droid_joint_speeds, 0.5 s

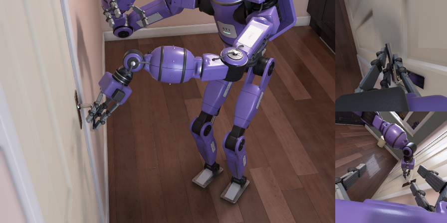R joints 48 57 33 129 -79 85 -30, 493 -183 1205, 48 77 -41, 86 -32 40, 128. L joints 105 36 -59 67 58 -61 114, 836 -75 1012, 60 -29 -75, 62 -43 66, 15. Torso joints 411. Camera 1572 833 1906, -62 -49 -61, -61 79 -2

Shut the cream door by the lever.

[0.00, 0.00, 0.00, 0.01, 0.00, 0.00, 0.01, 0.00, 0.04, 0.03, -0.11, 0.18, -0.28, -0.08, 0.13, 1.00, 0.000]
